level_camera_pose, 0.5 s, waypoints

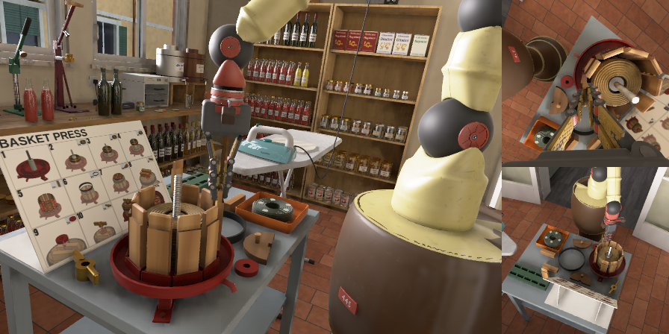R -38 246 642, 0 100 0, -99 0 -16, 8. Base. Camera 460, 3 29 96, 99 -11 0
R490561411500600500401500484008 B500500500

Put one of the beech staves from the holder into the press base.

R490563410500600500401500484000
